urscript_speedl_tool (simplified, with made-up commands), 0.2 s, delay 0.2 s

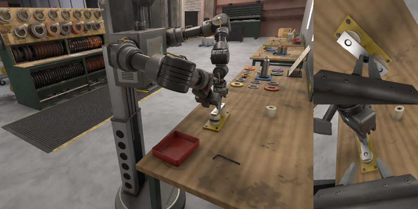R 263 434 943, 39 71 59, 83 0 -55, 56. L 333 488 1048, 0 100 0, 4 0 100, 15. Base. Camera 592, -3 40 92, 100 7 0

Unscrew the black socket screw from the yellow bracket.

right: speedl(in_tool([0.000, 0.000, 0.000, 0.00, 0.00, 0.00]), a=5)
right: rq_move(125)
left: speedl(in_tool([-0.003, 0.001, 0.000, -0.01, 0.00, -1.00]), a=5)
left: rq_move(254)
set_base([0.000, 0.000, 0.00])
